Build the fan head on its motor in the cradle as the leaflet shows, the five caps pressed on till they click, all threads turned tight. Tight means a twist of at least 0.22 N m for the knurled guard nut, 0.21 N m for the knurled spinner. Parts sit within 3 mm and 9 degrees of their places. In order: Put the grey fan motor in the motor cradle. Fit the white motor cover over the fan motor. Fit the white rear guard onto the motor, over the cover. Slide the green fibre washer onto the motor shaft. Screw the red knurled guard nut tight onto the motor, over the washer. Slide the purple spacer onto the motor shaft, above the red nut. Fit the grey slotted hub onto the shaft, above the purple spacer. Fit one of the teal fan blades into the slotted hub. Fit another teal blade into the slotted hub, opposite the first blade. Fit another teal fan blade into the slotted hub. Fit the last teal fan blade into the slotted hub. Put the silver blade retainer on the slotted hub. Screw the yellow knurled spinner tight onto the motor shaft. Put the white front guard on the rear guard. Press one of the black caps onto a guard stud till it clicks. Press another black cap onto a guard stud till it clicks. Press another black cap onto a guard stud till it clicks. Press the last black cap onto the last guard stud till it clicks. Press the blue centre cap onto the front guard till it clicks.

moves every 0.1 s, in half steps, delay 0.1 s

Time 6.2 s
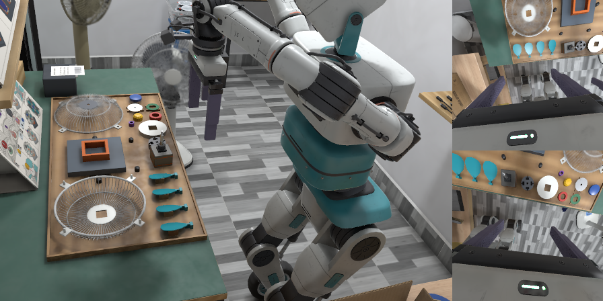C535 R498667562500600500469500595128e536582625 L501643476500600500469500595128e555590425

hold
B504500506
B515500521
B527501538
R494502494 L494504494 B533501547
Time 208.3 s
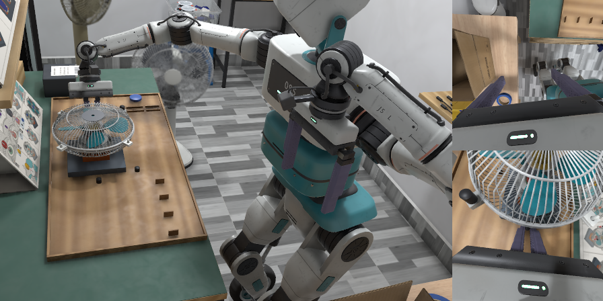C535 R420713548515584448404500472014e480637602 L555643424500600500455500589128e612607385

R491452530
R487430544
R485418550
R486412552500496500500
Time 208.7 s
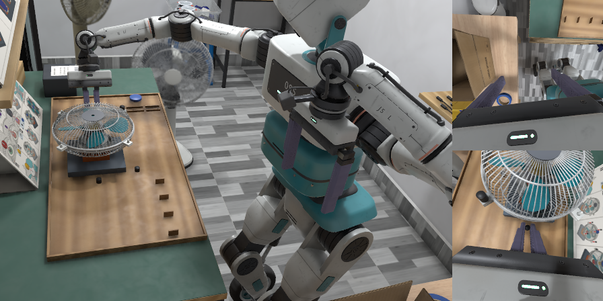C535 R418701555515584448404500473014e481632604 L555643424500600500455500589128e612607385

R491412548500494500500
R501416529501490498500
R513422506501486498500
R529438469500480500500
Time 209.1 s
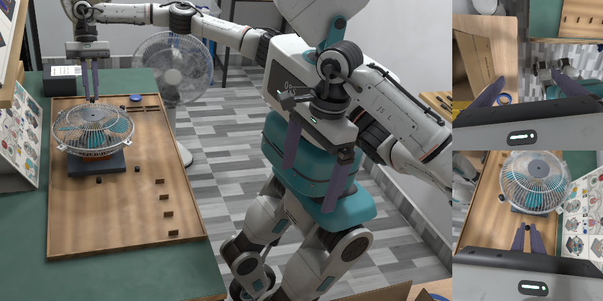C535 R417682563518584449405500467014e480626601 L555643424500600500455500589128e612607385

R544456442500476500500
R552466426500474500500
R554472418498472499500
R556476415499470497500
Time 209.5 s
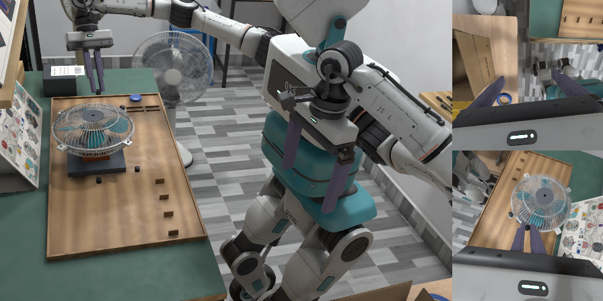C535 R426673551526585453413500451014e481623602 L555643424500600500455500589128e612607385

R555476414499468497500e487482468
R555474417498468499500e485478464
R555476417498468499500
R555476417500470500500
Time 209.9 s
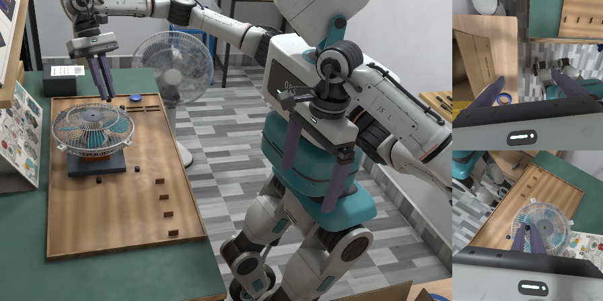C535 R438668532537584461427500432014e478619594 L555643424500600500455500589128e612607385

R554480418500472500500
R549494427498476499500
R541514436498480499500
R530544453498484499500
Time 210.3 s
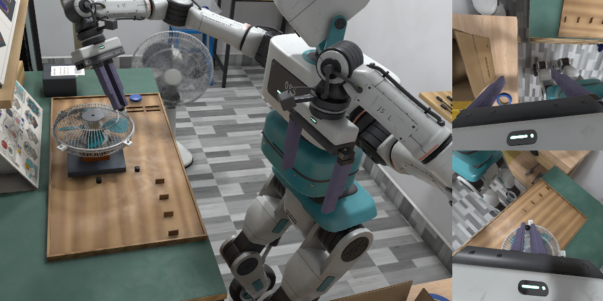C535 R450666514545584470444501417014e475618585 L555643424500600500455500589128e612607385

R518564471500486500500
R509562486500492500500
R502548497
R499528502
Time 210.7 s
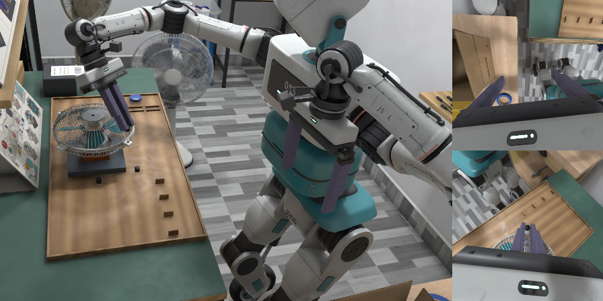C535 R453678510547584473450501414014e474623582 L555643424500600500455500589128e612607385

R499512502
hold
R500500500500498500500
hold
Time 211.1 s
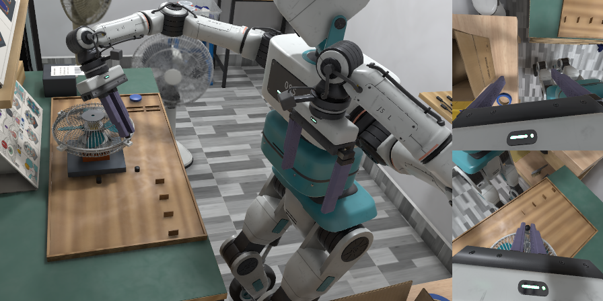C535 R453680510547584473450501414014e474623582 L555643424500600500455500589128e612607385

R500500500500500500500
hold
hold
R502506501500498500500
R503512502
